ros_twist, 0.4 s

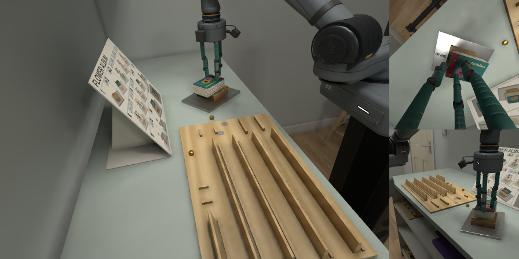R 410 -355 91, 0 0 -100, -11 99 0, 42. Camera 606 514 461, -9 -81 -58, -98 17 -9

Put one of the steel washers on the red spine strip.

twist: {linear: {x: 0.006, y: 0.060, z: 0.057}, angular: {x: 0.00, y: 0.00, z: 0.11}}
gripper: {position: 0.039}
